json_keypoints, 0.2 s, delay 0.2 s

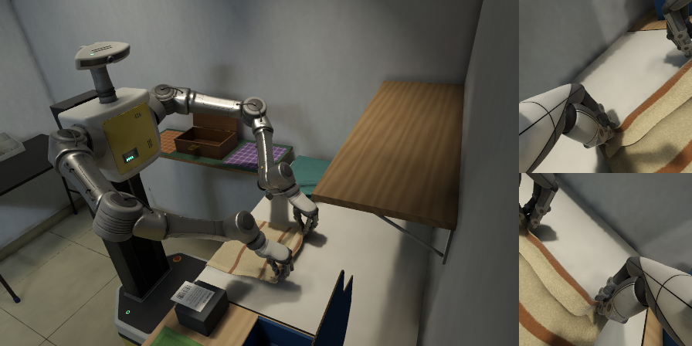R 760 -107 49, 0 1 -100, 97 25 0, 0, tips 17 39 135, 26 54 136, 10 57 137, -12 51 132. L 760 119 47, 0 0 -100, -99 17 0, 0, tips 17 -43 134, 26 -55 136, 5 -54 135, -11 -51 131. Base. Camera 1126 -792 904, -44 74 -52, 89 45 -10
{"right": {"points": [760.0, -107.2, 168.5, 750.3, -109.1, 48.5, 770.0, -104.0, 48.5], "thumb": [16.6, 39.2, 134.9], "index": [26.1, 54.4, 135.8], "middle": [10.0, 57.1, 137.0], "ring": [-11.5, 51.4, 131.6]}, "left": {"points": [760.4, 119.5, 167.3, 750.5, 121.1, 47.3, 770.2, 117.7, 47.3], "thumb": [17.3, -43.2, 134.5], "index": [26.4, -55.2, 136.1], "middle": [4.7, -53.9, 135.1], "ring": [-11.0, -51.2, 131.3]}, "base": [0.0, 0.0, 0.000]}

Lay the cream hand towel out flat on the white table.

{"right": {"points": [760.1, -107.1, 168.5, 750.5, -109.0, 48.5, 769.9, -104.0, 48.6], "thumb": [22.6, 83.0, 112.0], "index": [18.1, 29.8, 122.9], "middle": [5.0, 42.0, 128.5], "ring": [-11.5, 51.8, 131.5]}, "left": {"points": [760.5, 119.6, 167.3, 750.6, 121.2, 47.3, 770.4, 117.7, 47.4], "thumb": [22.2, -82.8, 112.5], "index": [18.3, -30.8, 123.6], "middle": [5.8, -42.9, 128.6], "ring": [-11.0, -51.5, 131.3]}, "base": [85.6, 0.0, 0.002]}
